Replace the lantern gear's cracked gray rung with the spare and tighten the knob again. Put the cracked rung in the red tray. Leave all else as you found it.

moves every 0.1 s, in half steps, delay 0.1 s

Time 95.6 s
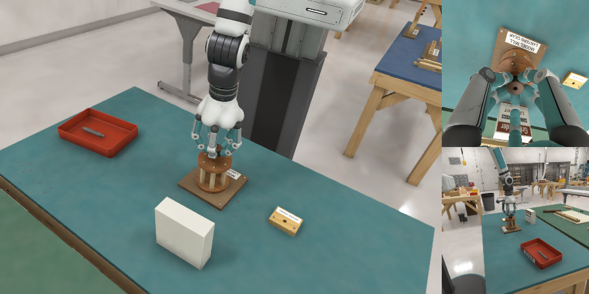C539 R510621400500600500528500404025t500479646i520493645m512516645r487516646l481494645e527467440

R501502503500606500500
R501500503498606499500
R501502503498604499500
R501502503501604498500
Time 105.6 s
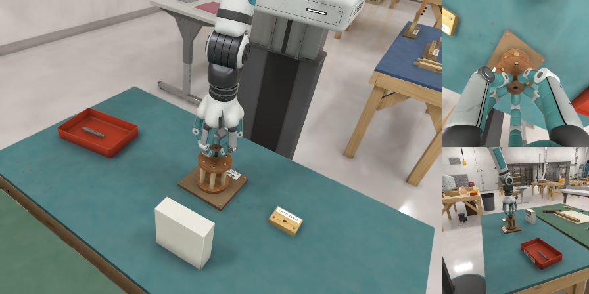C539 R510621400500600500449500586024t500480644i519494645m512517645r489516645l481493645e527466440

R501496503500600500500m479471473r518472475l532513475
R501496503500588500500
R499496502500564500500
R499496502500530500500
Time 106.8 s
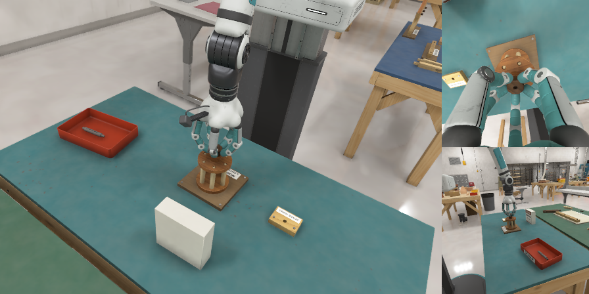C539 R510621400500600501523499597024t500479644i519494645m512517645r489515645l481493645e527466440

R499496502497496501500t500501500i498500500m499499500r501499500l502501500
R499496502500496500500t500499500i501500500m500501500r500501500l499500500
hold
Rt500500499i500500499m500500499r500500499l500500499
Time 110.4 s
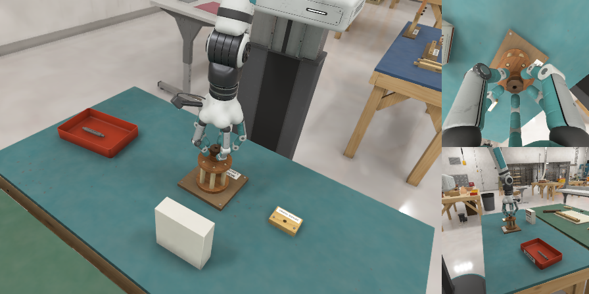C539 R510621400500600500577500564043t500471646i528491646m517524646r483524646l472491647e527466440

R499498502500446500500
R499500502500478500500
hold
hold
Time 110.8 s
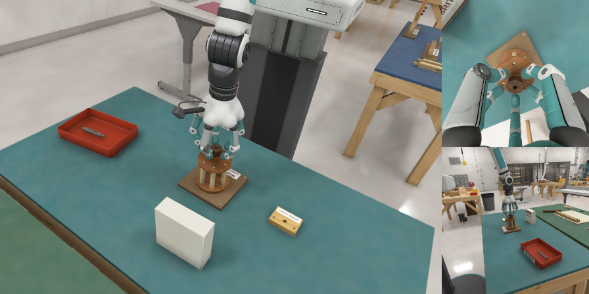C539 R510621400500600500552500585043t500471646i528491646m517524646r483524646l472491647e527466440

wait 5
R500500504500502500500t500502500i499501500m499498500r501499500l502501500
R500500504500504500500t500505500i496502500m497496500r502497500l504502500
R499498502500504500500l504502500
Rt500505500i496501500m497496500r502497500l505502500
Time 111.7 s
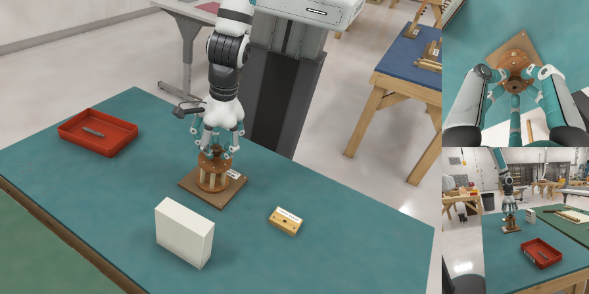C539 R510621400500600500554500584038t500474647i526492646m516522647r484522646l474492647e527466440

R499498502t500505500i496501500m497496500r503496500l505501500
R500498504500504500500i496501500l504501500
R500498504500530500500t500501500i499500500m499500500r501498500l501500500
R501498503500560500500t500505498i494502497m496495497r503495497l507502497
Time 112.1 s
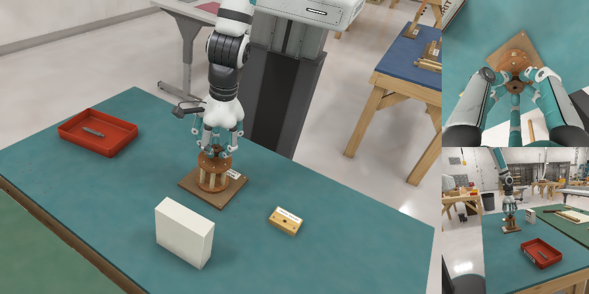C539 R510621400500600500557500582029t500478647i522493647m513518647r486519646l479493647e527466440

R499498502498584499500t500510494i487505492m492489492r508490493l514504492
R498498504498598499500t500513493i484506491m490486491r509487491l517505490
R498498504500606500500
R500496504500606500500t500514492i481507489m489484489r511485490l520504488
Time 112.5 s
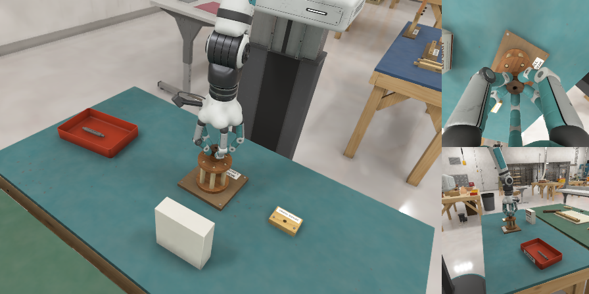C539 R510621400500600500595500531025t500479646i520493645m511516645r487517645l480495646e526466440

R500496504500606500500t500515491i479508487m488482487r513484488l522505486
R498496504500606500500t500516491
R498496504500606500500m487482487r513483488l523505486
R500496504500606500500t500516491i479509486m487481486r514483487l524504485
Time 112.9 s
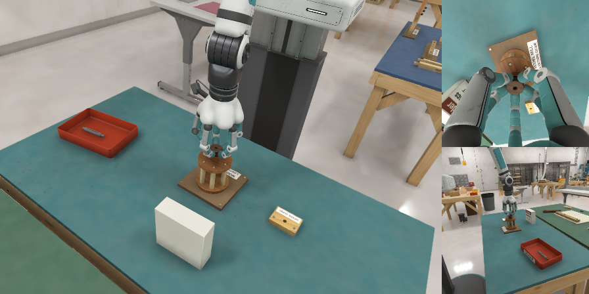C539 R510622400500600500593500463024t500480645i520493645m511516645r488517645l480495645e527466440

R500496504500606500500
R500496504500606500500
R500496504500606500500
R500496504500606500500
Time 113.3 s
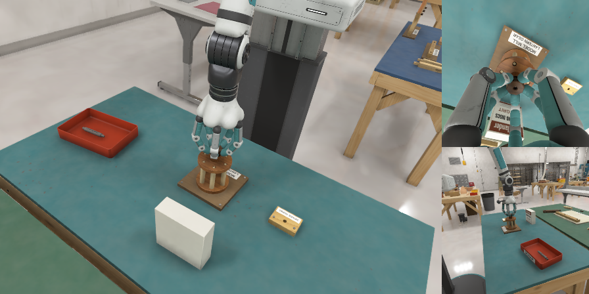C539 R510622400500600500539500408024t500480645i520493645m511516645r488517645l481495645e527466440

R500496504500606500500
R500496504500606500500
R500496504498606499500
R500496504498606499500
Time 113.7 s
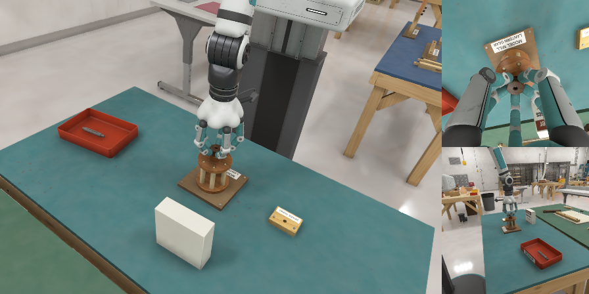C539 R510622400500600500453500412024t500480645i520493645m511516645r488517645l481495645e526466440

R500496504501606498500l523503486
R500496504501606498500
R500496504500606500500
R500496504500606500500
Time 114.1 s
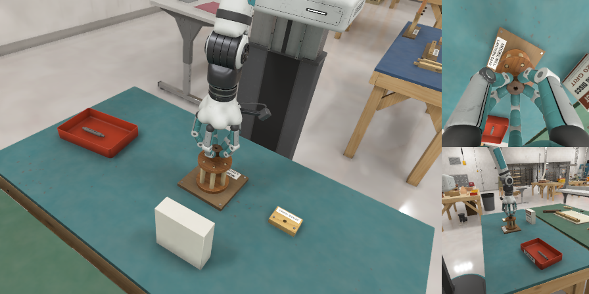C539 R510622400500600500407500462024t500480645i520493645m511516645r488517645l481495645e526466440

R500496504500606500500
R500496504500606500500
R500496504500606500500
R500496504500606500500i479510487m486481486l523502486
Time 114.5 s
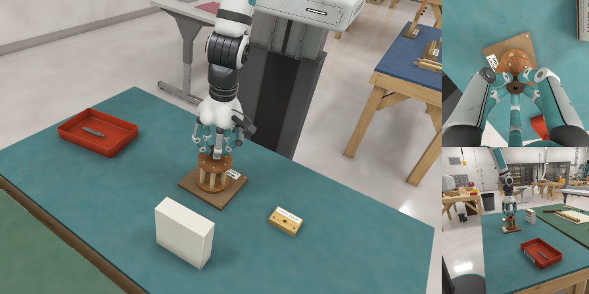C539 R510622400500600500412500548024t500480645i520493645m512516645r488516644l481495645e526466440

R500496504500606500500
R501496503500606500500
R501498503500606500500i479510486r513484488
R500498504500596500500
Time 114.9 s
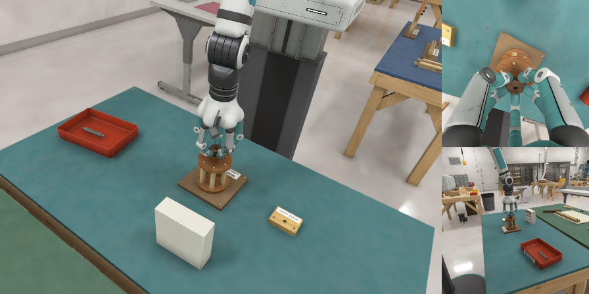C539 R510622400500600500472500596024t500480645i520493645m511516645r488516644l481494645e527467440

R500496504500582500500
R500496504500554500500
R500496504500522500500
hold
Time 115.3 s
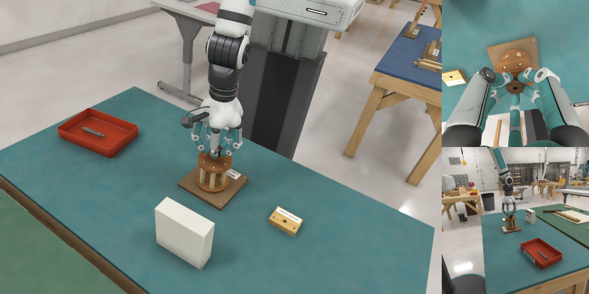C539 R510622400500600500521500598024t500480646i520493645m511516645r488516644l481494645e527467440

R500496504500500500500
Rt500516491m487482487r514485489
Rt500514492i481509488m488483488r513487490l521503488
R499496502500496500500t500507497i491504495m495492495r506494496l510501495
R499496502500494500500t500499500i499500500m499500500r500499500l500500501
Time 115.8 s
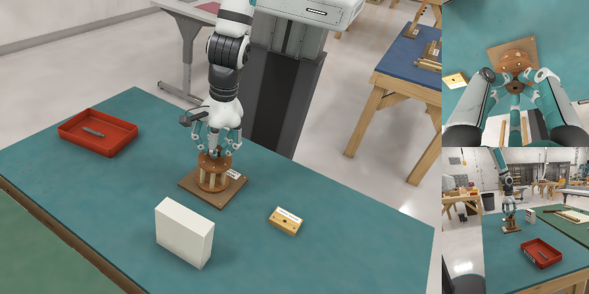C539 R510622400499600500523500597025t500479646i520493645m511516645r488516645l481494645e527467440

R498498504500494500500i501500500m500501500r500501500l499500500
Rr500501500
R501498503t500500499i501500499m501500499r500501499l500500499
Rt500499499i502500499m501501499r500501499l499500499
R499498502500478500500t500497500i503499500m502502500r499503500l497499500
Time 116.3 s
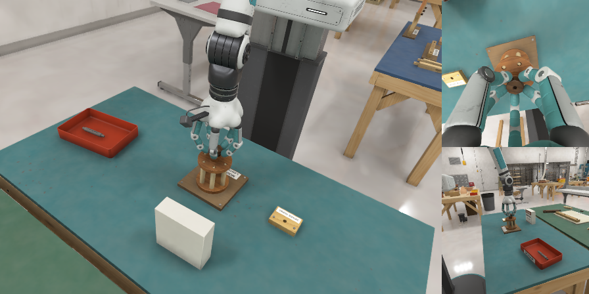C539 R510622400499600500521500598029t500477646i522493646m512518645r486518645l479493646e527466440

R499498502500448500500t500497500m502502500
R499498502498422499500t500498500i501500500r499501500l498499500
R499498502498404499500t500498501i501500501m502502501r499501501l498499501
R498498504500396500500i501500501m502502501r499502501
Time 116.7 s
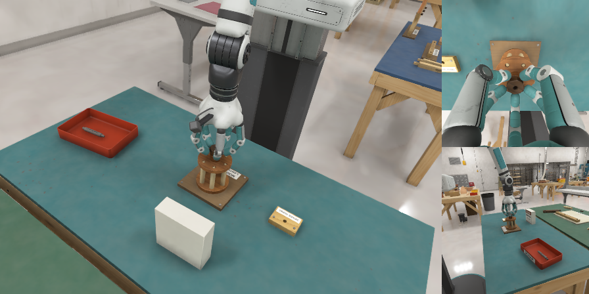C539 R510622400500600500478500597034t500474646i524492645m514520645r485520645l476492646e526466440

R499498502500394500500i502499501m502502501l498499500
R499498502500394500500t500499500m501502501r499502501l498499500
R499498502500394500500
R499498502500394500500
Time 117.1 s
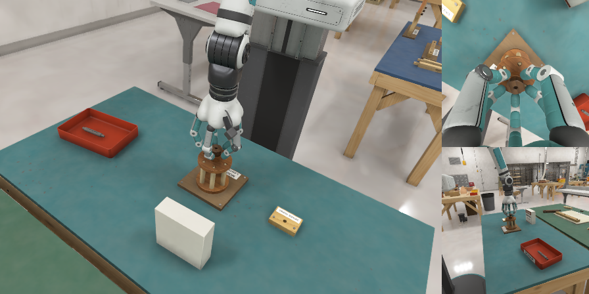C539 R510622400500600500421500561038t500473647i526491646m516522646r484521646l474492646e526466440

R499498502500394500500
R498498504500394500500
R500498504500396500500
R501498503500396500500
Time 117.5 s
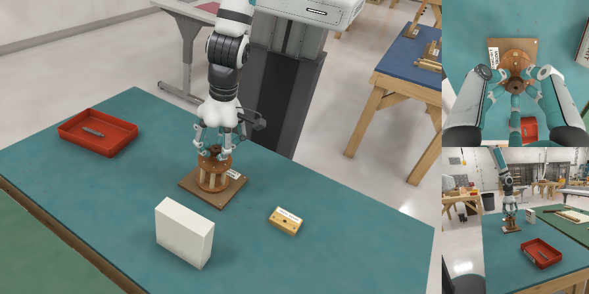C539 R510622400500600500403500477039t500472647i526491646m516522647r484522646l474491646e526466440

R499498502500394500500
R499498502500394500500
R499498502500394500500
R499498502500394500500
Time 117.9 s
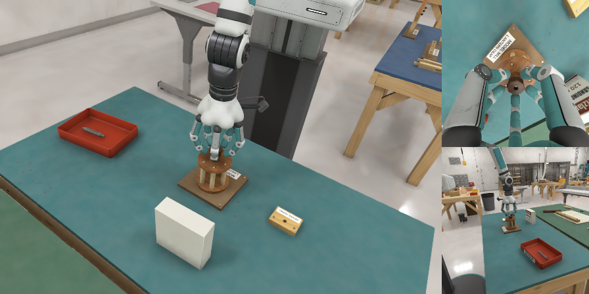C539 R510622400500600500448500415039t500472647i526491646m516522647r484522646l474491646e526466440

R499498502500394500500
R499498502500394500500
R499498502500394500500
R500500504500394500500
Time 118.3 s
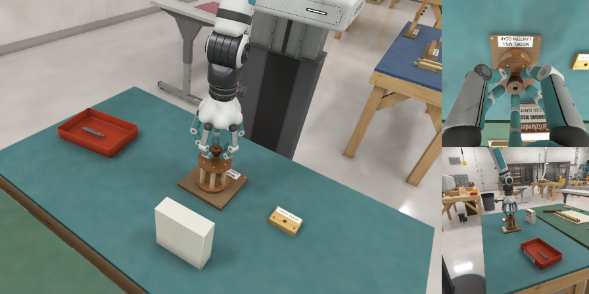C539 R510621400500600500524500403039t500472647i526491646m516522647r484522646l474491646e526466440

R500500504500394500500
R499498502500394500500
R499496502500394500500
R499498502500394500500
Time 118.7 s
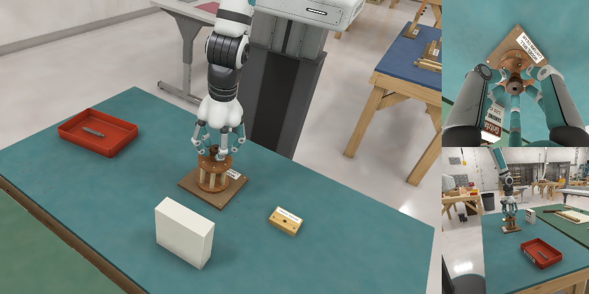C539 R510622400500600500581500441039t500472647i526491646m516522647r484522646l474491646e526467440

R499498502500394500500
R499498502500394500500
R501498503500394500500
R500498504498394499500
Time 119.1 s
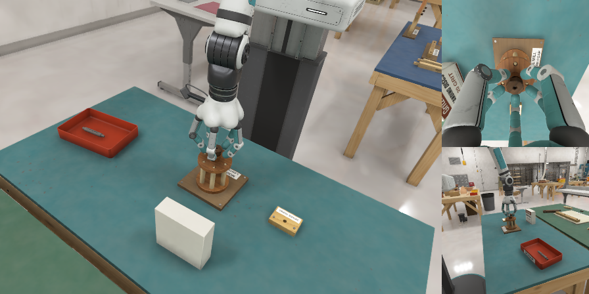C539 R510622400500600501597500525039t500472647i526491646m516522647r484522646l474491646e527467440

R498498504498400499500
R499498502500414500500
R499498502500438500500
R499498502500468500500
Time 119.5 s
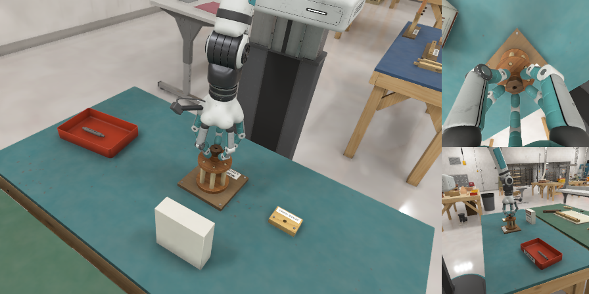C539 R510622400500600500563500577039t500472647i526491646m516522647r484522646l474491646e527467440

hold
hold
R500500504500504500500t500501500i499501500m499499500r501499500
R500500504500506500500t500505500i496502500m497496500r503497500l504501500
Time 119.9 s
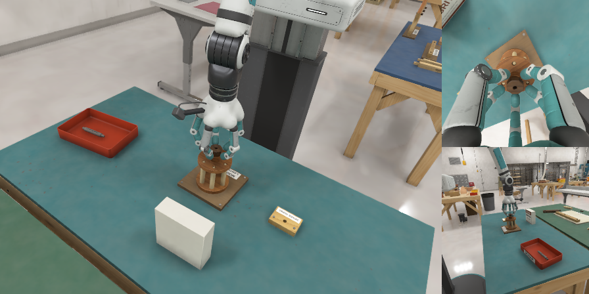C539 R510621400500600501552500585039t500472647i526491646m516522647r484522646l474491646e526467440

R499498502
R499498502498502499500t500505500i495501500m497496500r503496500l504502500
R499498502t500503500i496501500m498497500r502497500l504502500
R499498502500506500500t500505498i493502497m496494497r504494497l506502497
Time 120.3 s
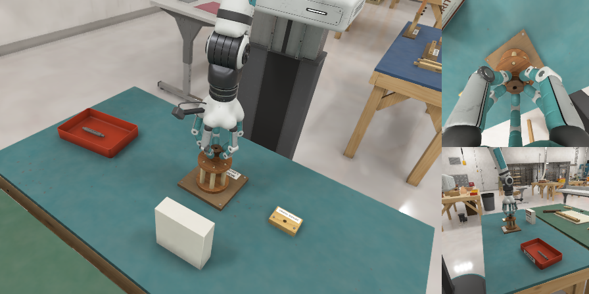C539 R510622400500600500554500584030t500477647i522493647m513518647r487519646l477492646e526467440

R499498502500530500500t500514493i482506490m489484489r511485490l518506490
R499498502500560500500t500520488i475508483m484477482r515479483l525508483
R498496504500584500500t500517490i479507486m486481485r512482487l521506487
R498496504500598500500t500515492i481506488m487482487r511484489l518506489
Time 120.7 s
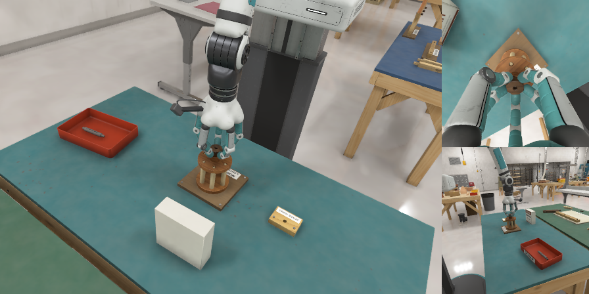C539 R510622400500600500572500570025t500479646i519494645m512517646r489516645l480494645e526467440

R500496504500606500500t500515492l519506489
R500496504500606500500t500516491i480506488m487481486r512483488l520507488
R498496504500606500500
R498496504500606500500
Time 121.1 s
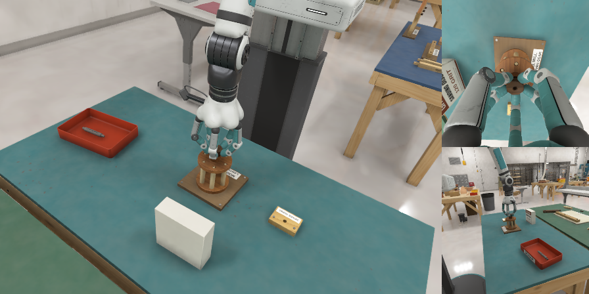C539 R510622400500600500600500492025t500479646i519494645m512517646r489516645l480493645e526467440

R500496504500606500500
R500496504500606500500
R500496504500606500500
R500496504500606500500
